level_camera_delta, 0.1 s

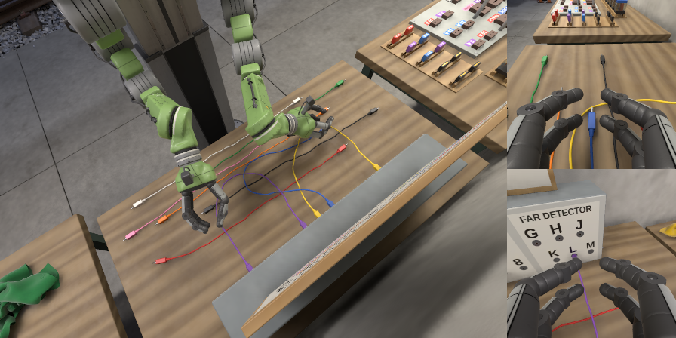R -154 551 128, 28 50 -82, -95 0 -32, 20, tips 18 -18 146, 18 18 146, -18 17 146, -18 -18 147. L 165 634 476, 75 50 43, 50 0 -87, 20, tips 18 18 147, 18 -18 147, -18 -18 147, -18 18 147. Base. Camera 710, -9 90 43, 100 10 0

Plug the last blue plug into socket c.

R500500500500500500501t500500500i500500500m500500500r500501500 L499507499500500500499t500500500i500500500m500500500r500500501
